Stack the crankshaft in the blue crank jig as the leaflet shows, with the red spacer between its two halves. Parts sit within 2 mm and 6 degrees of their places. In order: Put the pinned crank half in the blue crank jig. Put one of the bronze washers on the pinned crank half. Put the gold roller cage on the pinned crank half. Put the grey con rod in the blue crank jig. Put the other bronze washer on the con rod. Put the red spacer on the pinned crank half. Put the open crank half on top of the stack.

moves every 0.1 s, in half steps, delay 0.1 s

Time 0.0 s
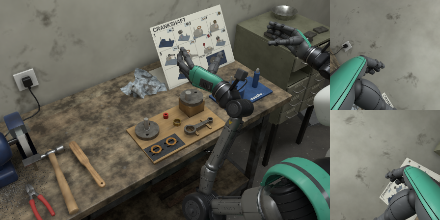C542 R585638496403489522523493597096t515488623i521606624m504606625r487607622l472604602e669718469 L523632458505483598599511497096t515512623i521394624m504394625r487393622l472396602e521719381

hold
B501503501
B504512504
B509524509
R489500497 B513537514
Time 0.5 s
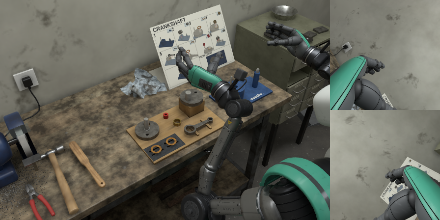C542 R583638495403489521522493597096t515488623i521606624m504606625r487607622l472604602e666718469 L521631457504483598599511498096t515512623i521394624m504394625r487393622l472396602e519719380

B517547518
L489502497 B519555520
B521560522
B521564524
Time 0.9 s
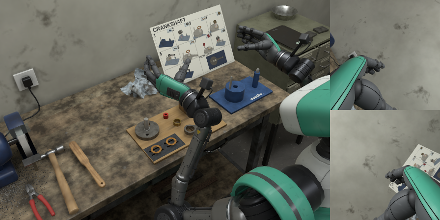C542 R554638488402489516517493598096t515488623i521606624m504606625r487607622l472604602e643718467 L494632448499483598599511503096t515512623i521394624m504394625r487393622l472396602e500719371

B522564524
B521561523
B520556521
B517548518
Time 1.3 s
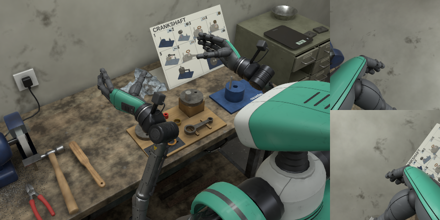C542 R519638477401490510511493599096t515488623i521606624m504606625r487607622l472604602e610718462 L462632432493483598599510509096t515512623i521394624m504394625r487393622l472396602e473719357

B513538514
B509526510
B505514505
hold
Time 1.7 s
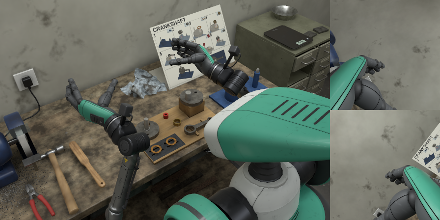C542 R501638470401490506507493600096t515488623i521606624m504606625r487607622l472604602e589718458 L445632423489482598599510513096t515512623i521394624m504394625r487393622l472396602e457719347

hold
hold
hold
hold
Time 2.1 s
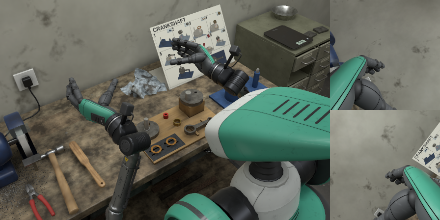C542 R502638471401489506507493600096t515488623i521606624m504606625r487607622l472604602e588718458 L446631424489483598599511513096t515512623i521394624m504394625r487393622l472396602e456719347

hold
hold
hold
Rm500497500
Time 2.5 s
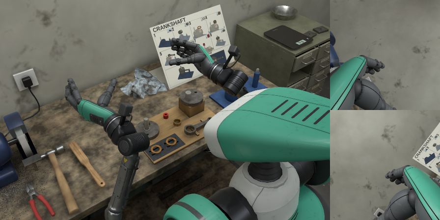C542 R501638471401489506507493600096t515488623i521606624m504606625r487607622l472604602e588718458 L446632424489483598599511513096t515512623i521394624m504394625r487393622l472396602e456719347

Ri498500500m500480498r500487501l500497502
Ri496500500m501453483r500460494l502476507
Ri495500500m502445459r502440468l506444494
Rm502463455r503451451l507440465
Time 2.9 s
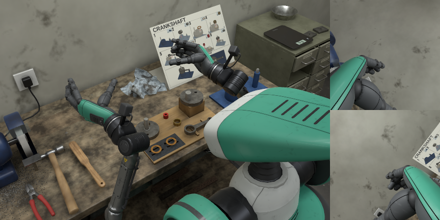C542 R501638471401489506507493600084t515488623i518605624m505568615r487576619l473587609e588718458 L446632424489483598599511513096t515512623i521394624m504394625r487393622l472396602e456719347

Ri498500500m501486469r503478455l504465454
Rl501493468
Rl500501487
Rt500501500i500499500r500500497l501501495
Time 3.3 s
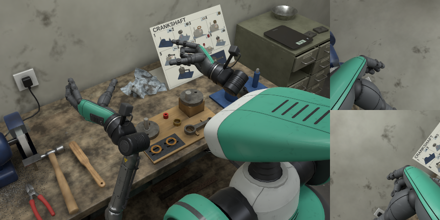C542 R501638471401489506507493600071t515488623i515605624m506543575r490540568l478539563e588718458 L446632424489483598599511513096t515512623i521394624m504394625r487393622l472396602e456719347

R500502503503496497500t500506502i500493502 L496500496500498500500
R501506507509490495500t500511501i500488501 L489500491500496500500
R502514511514484492500t500515501i500485501 L478500482500492500500
R504518516519478488500i500489500 L467498473500490500500
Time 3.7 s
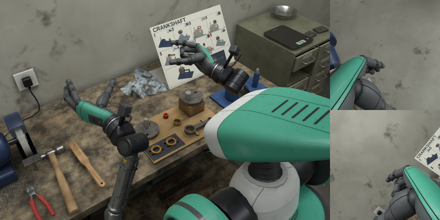C542 R501639471400492501502489599057t515497625i515595626m506543575r490540566l479539560e590718458 L444632422487483598598511515096t515512623i521394624m504394625r487393622l472396602e456719346

R505520517522474485500t500510500i500489500 L459498465500486500500
R505520517525472485500t500511500i500489500 L453498459500484500500e494500470
R504522519526472484500t500502500i500499500 L451500453500482500500e493500466
R504520519526472484500t500511499i500491499m501500498r500500499l500500498 L449500451500482500500e495502469
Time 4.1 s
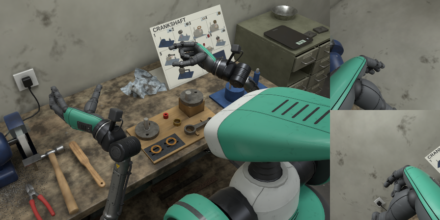C542 R502644474402502483483475595036t515511625i515580626m506543575r490540566l479539560e605717459 L435631415478483596596511524096t515512623i521394624m504394625r487393622l472396602e456720342

R504522519525472485500t500501500i500497500m500500499r499500500l500500499 L455500454500482500500e498504474
R504520519525472485500t500503500 L462498459500484500500e498502477
R504520519525472485500t500505500i500495500 L472498466500488500500e499500482
R505520520525474485500t500499500i499500500r500500501l500500501 L480500475500492500500e499502487
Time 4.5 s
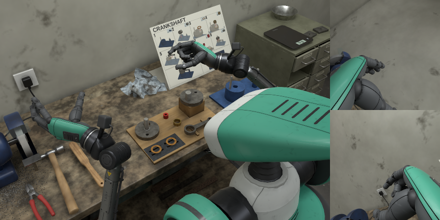C542 R503649477408517466462461584031t515514625i515577626m506543574r490540566l479539559e619707461 L426631406467483593593511535096t515512623i521394624m504394625r487393622l472396602e455720336

R505520520525474485500t500501500 L489500485e500502494
R504520519526472484500i500503500 Le499500499
R501518516526472484500 L500500500500498500500
R501520516525472485500
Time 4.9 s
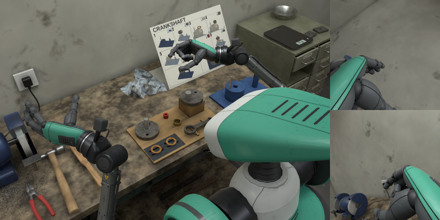C542 R504653481418534454443453567029t515516625i515577625m506543574r490540566l478539560e621701463 L424632403465483592592511538096t515512623i521394624m504394625r487393622l472396602e455721334

R501520516525472485500 L500498500
R502520514526472484500
R502520514526472484500
R501520516525472485500
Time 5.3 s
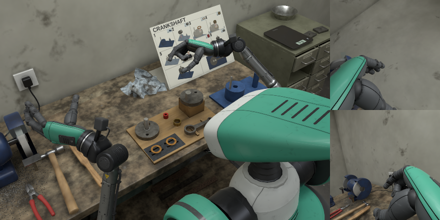C542 R505658484432551446426450546029t515516625i515577625m506543574r490540566l478539560e612701466 L424632403464483592592511538096t515512623i521394624m504394625r487393622l472396602e455721334

R501520516525472485500
R501520516526474484500
R501520516526474484500
R501518516525474485500
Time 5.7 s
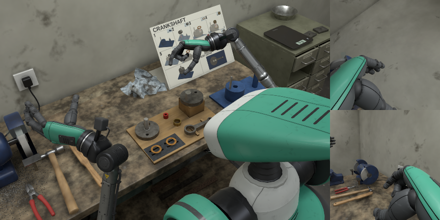C542 R506663487449566445415452521029t515516625i515577625m506543574r490540566l478539560e603697469 L423632403464483592592511538096t515512623i521394624m504394625r487393622l472396602e455721334

R499520514525472485500
R501520513526472484500
R501520513526474484500
R501520513525474485500
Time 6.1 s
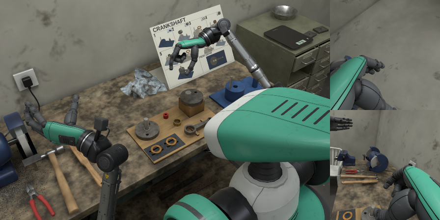C542 R506668490468580450408460496029t515516625i515577625m506543574r490540566l478539560e594690472 L423632403464483592592511538096t515512623i521394624m504394625r487393622l472396602e455721334

R501520513523474484500
R501520513525472483500
R501520513526474484500
R500520511526474484500
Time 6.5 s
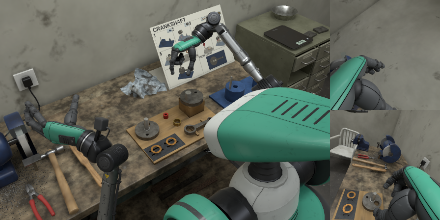C542 R507673493486591460408473472029t515516625i515577625m506543574r490540566l478539560e586682472 L424632403464483592592511538096t515512623i521394624m504394625r487393622l472396602e455721334

R501522510525472485500
R501522510525472485500
R500522511526474484500
R500520511526474484500
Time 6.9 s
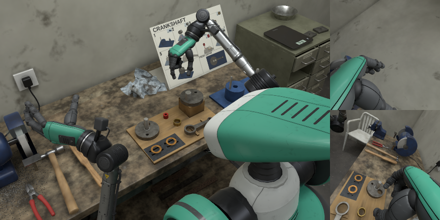C542 R508678496502597475413489451029t515516625i515577625m506543574r490540566l478539560e578674471 L423632403464483592592511538096t515512623i521394624m504394625r487393622l472396602e455721334

R501522510525472485500
R501524510525472485500e481470491
R504528510526472484500e490476493
R507532510527474485500e496488498
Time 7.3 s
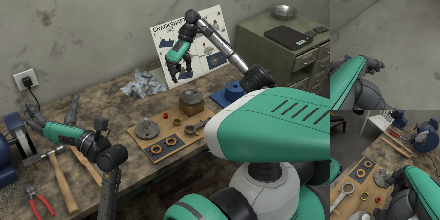C542 R509683499516599494424508435029t515516625i515577625m506543574r490540566l478539560e572668469 L423632403464483592592511538096t515512623i521394624m504394625r487393622l472396602e455721334

R508540509525474485500e503500500
R510544510523474487500e508502503
R510542507517478489500e513504505
R507532504513484493500e515502505
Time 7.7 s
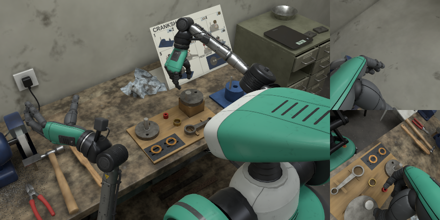C542 R511692501525596515440527425029t515516625i515577625m506543574r490540566l478539560e573667469 L423632403464483592592511538096t515512623i521394624m504394625r487393622l472396602e455721334

R507520502507492496500
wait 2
R500498500500500500500
hold
R503510503
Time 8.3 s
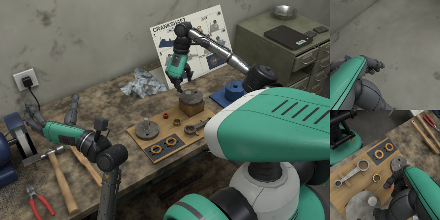C542 R512695502526594521444532424029t515516625i515577625m506543574r490540566l478539560e575668470 L423632403464483592592511538096t515512623i521394624m504394625r487393622l472396602e455720334

R505524506500498500500
R508540509
R511546512500498500500
R511546512500498500500
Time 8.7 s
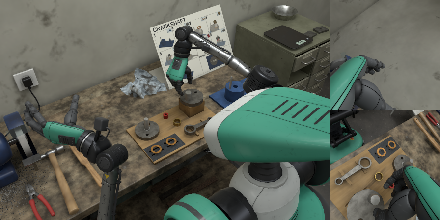C542 R513701503526594521445533423029t515516625i515577625m506543574r490540566l478539560e576670470 L423632403464483592592511538096t515512623i521394624m504394625r487393622l472396602e455720334

R510540507
R507534504
R504528502
R501516501
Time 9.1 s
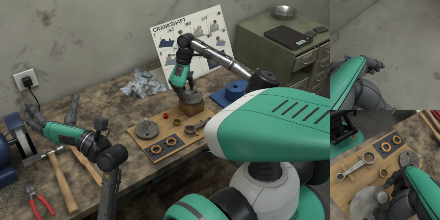C542 R515709505526594521446533423029t515516625i515577625m506543574r490540566l478539560e579674471 L424632403464483592592511538096t515512623i521394624m504394625r487393622l472396602e455720334

hold
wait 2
R501500499
Rt500505500i500496500
Rt500506500i500495500
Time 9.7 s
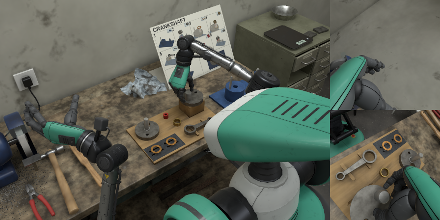C542 R515710505526594521446533423029t515516625i515577625m506543574r490540566l478539560e579675471 L423631403464483592592511538096t515512623i521394624m504394625r487393622l472396602e455720334

R501498499i500495500
Rt500505500i500495500
Rt500504500i500495500
Rt500505500i500495500
